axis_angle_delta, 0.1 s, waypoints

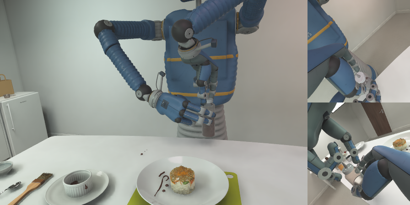R 593 92 136, -37 83 -43, 91 41 0, 50, tips 27 36 198, 42 112 200, 11 113 199, -18 69 90. L 589 99 214, 1 2 -100, 95 -30 0, 34, tips 27 -33 198, 27 -117 200, 11 -70 120, -18 -65 107. Camera 1528 185 447, -91 -33 -25, -32 95 -7

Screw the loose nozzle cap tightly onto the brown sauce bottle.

right position: 0.0 0.0 0.1; rotation: 0.66 0.09 0.75 0.1; gripper: 3.6; thumb: 0.3 3.0 -0.7; index: -0.2 -1.7 -0.4; middle: 0.0 -1.3 -0.4; ring: 0.0 -0.1 0.1
left position: 0.0 0.1 0.0; rotation: -0.04 0.00 1.00 31.0; gripper: 3.3; thumb: 0.0 0.0 0.0; index: 0.0 0.1 0.0; middle: 0.0 0.0 0.0; ring: 0.0 0.0 -0.1
